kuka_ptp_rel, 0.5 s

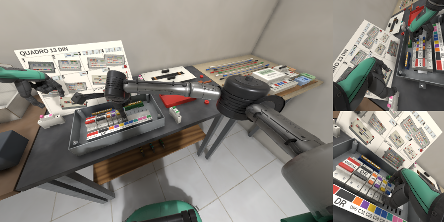R joints 89 10 -86 91 47 -78 69, 512 120 62, 0 0 -100, 97 26 0, 23, tips 15 20 124, 15 72 125, 6 44 63, -10 42 56, -22 42 51. L joints 98 80 -81 98 102 -63 -18, 521 354 154, 0 0 -100, -82 58 0, 34, tips 15 -13 124, 15 -81 125, 6 -43 74, -10 -41 66, -21 -39 59. Torso joints 233. Base. Head -9 38. Camera 140 -15 426, 69 -12 -72, -15 -99 2

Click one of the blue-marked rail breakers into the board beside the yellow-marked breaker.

R: PTP_REL {A1 1.54, A2 0.52, A3 2.00, A4 1.71, A5 1.53, A6 -2.40, A7 -0.53}
R: GRIP(7.8)
L: PTP_REL {A1 0.13, A2 0.68, A3 0.09, A4 1.12, A5 -0.19, A6 0.06, A7 0.48}
L: GRIP(34.1)
